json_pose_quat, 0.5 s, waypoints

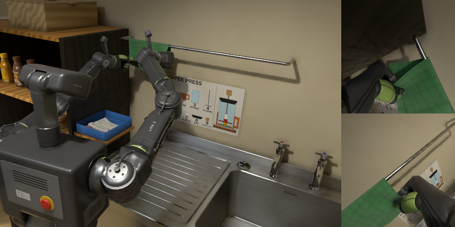R 753 -51 511, 81 48 -34, 52 -85 3, 0, tips 14 38 125, 17 51 126, 7 45 63, -10 43 56, -22 42 51. L 805 129 472, 69 -72 -5, -67 -66 34, 0, tips 15 -33 124, 17 -49 125, 6 -43 74, -10 -40 66, -21 -39 60. Base. Camera -549 -565 832, 86 31 -40, 35 -93 4
{"right": {"position": [0.753, -0.051, 0.511], "rotation": [0.143, -0.786, -0.232, -0.555], "gripper": 0.000, "thumb": [0.014, 0.038, 0.125], "index": [0.017, 0.051, 0.126], "middle": [0.007, 0.045, 0.063], "ring": [-0.010, 0.043, 0.056], "little": [-0.022, 0.042, 0.051]}, "left": {"position": [0.805, 0.129, 0.472], "rotation": [0.377, 0.705, -0.165, 0.577], "gripper": 0.000, "thumb": [0.015, -0.033, 0.124], "index": [0.017, -0.049, 0.125], "middle": [0.006, -0.043, 0.074], "ring": [-0.010, -0.040, 0.066], "little": [-0.021, -0.039, 0.060]}, "base": [0.000, 0.000, 0.000]}

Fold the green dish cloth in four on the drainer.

{"right": {"position": [0.734, -0.054, 0.506], "rotation": [0.170, -0.780, -0.211, -0.564], "thumb": [0.017, 0.056, 0.119], "index": [0.020, 0.035, 0.119], "middle": [0.007, 0.044, 0.063], "ring": [-0.011, 0.043, 0.056], "little": [-0.021, 0.041, 0.051]}, "left": {"position": [0.778, 0.127, 0.480], "rotation": [0.357, 0.715, -0.187, 0.571], "thumb": [0.015, -0.041, 0.124], "index": [0.018, -0.045, 0.123]}}
